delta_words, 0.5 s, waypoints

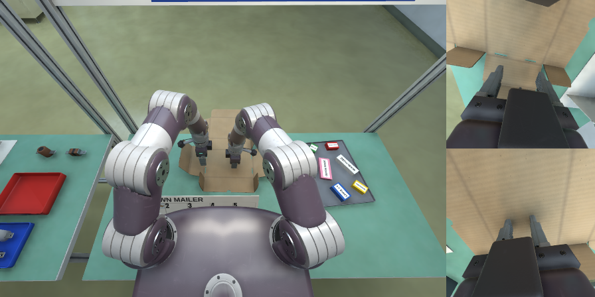R 58 863 447, 0 100 0, 0 0 100, 39. L -97 790 443, 0 100 -3, 2 -3 -100, 72. Base. Head 0 58. Camera 884, 0 85 53, 100 0 0

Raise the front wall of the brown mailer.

R left 2 up 3 away 1 cw 1 open 48 L left 9 up 15 near 60 tipnear 5 cw 2 open 16 B500500500 E500499
